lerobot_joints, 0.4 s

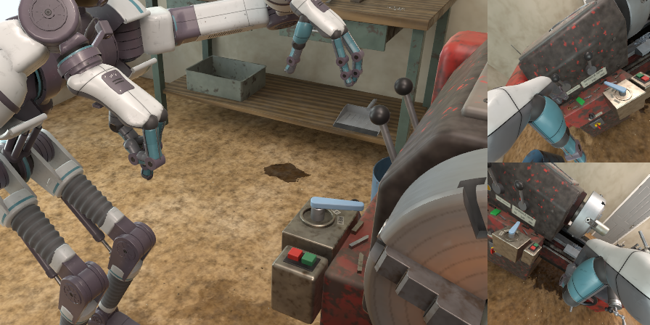R joints 119 71 -47 130 -101 98 -127, 602 -307 1074, 0 0 -100, 100 0 0, 0, tips 41 61 107, 25 65 155, 8 55 100. L joints 129 55 -62 120 73 -98 59, 685 204 1080, 0 0 -100, -100 0 0, 119, tips 22 14 152, 30 -130 154, 6 -130 154. Torso joints 269. Camera 1103 -843 1497, -44 75 -50, 87 50 -1
{"right_j1.pos": 118.9, "right_j2.pos": 71.0, "right_j3.pos": -47.4, "right_j4.pos": 129.6, "right_j5.pos": -100.7, "right_j6.pos": 97.9, "right_j7.pos": -127.3, "right_grip.pos": 0, "right_thumb_x.pos": 40.9, "right_thumb_y.pos": 60.9, "right_thumb_z.pos": 107.1, "right_index_x.pos": 24.9, "right_index_y.pos": 65.2, "right_index_z.pos": 155.3, "right_middle_x.pos": 8.0, "right_middle_y.pos": 55.3, "right_middle_z.pos": 99.6, "left_j1.pos": 129.4, "left_j2.pos": 55.1, "left_j3.pos": -62.2, "left_j4.pos": 120.5, "left_j5.pos": 73.0, "left_j6.pos": -98.2, "left_j7.pos": 59.4, "left_grip.pos": 100, "left_thumb_x.pos": 21.5, "left_thumb_y.pos": 13.6, "left_thumb_z.pos": 151.9, "left_index_x.pos": 29.9, "left_index_y.pos": -129.6, "left_index_z.pos": 153.6, "left_middle_x.pos": 5.8, "left_middle_y.pos": -130.1, "left_middle_z.pos": 154.5, "t1.pos": 269.3}

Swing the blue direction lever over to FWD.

{"right_j1.pos": 118.0, "right_j2.pos": 70.1, "right_j3.pos": -47.7, "right_j4.pos": 129.4, "right_j5.pos": -101.8, "right_j6.pos": 96.3, "right_j7.pos": -127.3, "right_grip.pos": 0, "right_thumb_x.pos": 29.5, "right_thumb_y.pos": 55.2, "right_thumb_z.pos": 99.8, "right_index_x.pos": 25.8, "right_index_y.pos": 61.3, "right_index_z.pos": 154.5, "right_middle_x.pos": 8.5, "right_middle_y.pos": 54.5, "right_middle_z.pos": 93.8, "left_j1.pos": 129.3, "left_j2.pos": 55.1, "left_j3.pos": -62.2, "left_j4.pos": 120.4, "left_j5.pos": 73.0, "left_j6.pos": -98.2, "left_j7.pos": 59.4, "left_grip.pos": 100, "left_thumb_x.pos": 21.5, "left_thumb_y.pos": 13.6, "left_thumb_z.pos": 151.9, "left_index_x.pos": 29.9, "left_index_y.pos": -129.6, "left_index_z.pos": 153.6, "left_middle_x.pos": 5.8, "left_middle_y.pos": -130.1, "left_middle_z.pos": 154.5, "t1.pos": 269.3}
